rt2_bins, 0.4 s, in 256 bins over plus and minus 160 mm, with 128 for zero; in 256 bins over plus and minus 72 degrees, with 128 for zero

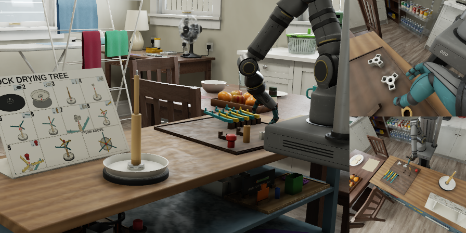R 355 -66 102, 48 -33 -82, -87 -30 -39, 58, tips 12 4 105, 18 75 105, 3 75 105. Base. Camera -715 1465 495, 69 -70 -21, -71 -70 2

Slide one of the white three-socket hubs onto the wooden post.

0 123 47 109 101 145 147 71 128 128 128 128 128 128 128 128 128 128 128 128
